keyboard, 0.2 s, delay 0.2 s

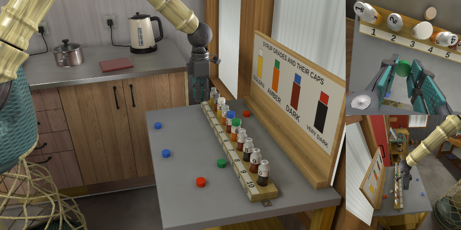R 73 508 1059, -1 100 -1, 16 0 -99, 26. Base. Camera 1497, -3 49 87, 100 7 0

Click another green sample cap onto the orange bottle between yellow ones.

> d25 r9 w19 x26
